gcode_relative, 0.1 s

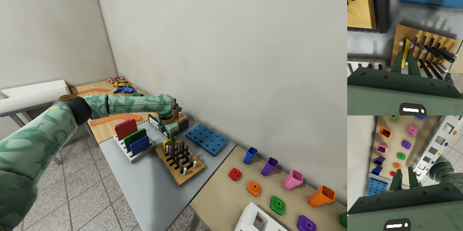R 450 -304 284, 0 -1 -100, -98 -21 0, 18. L 569 200 99, 10 -9 -99, -56 -83 2, 16. Base. Head 21 35. Camera 182 32 532, 76 30 -57, 36 -93 0

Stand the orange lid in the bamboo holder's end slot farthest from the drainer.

T2 G91 G1 X-0.7 Y3.2 Z12.2
